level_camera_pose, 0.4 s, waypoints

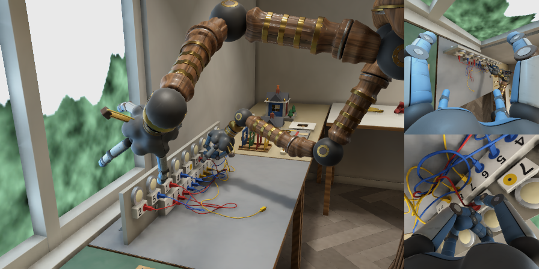R -1 631 1702, -62 75 23, -70 -66 26, 0, tips 0 19 150, 22 0 179, 0 -24 110, -22 0 179. L -169 308 955, -33 51 79, -47 -82 33, 195, tips 0 110 179, 110 0 179, 0 -110 179, -110 0 179. Base. Camera 747, -1 29 96, 100 3 0
R500658675438575523430434526000t500500500i500500500m500500500r500500500 L458577489467551579453418533195t500500500i500500500m500500500r500500500 B500500500

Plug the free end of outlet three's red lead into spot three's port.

R502658674447582521424443530000t500504496m500498504
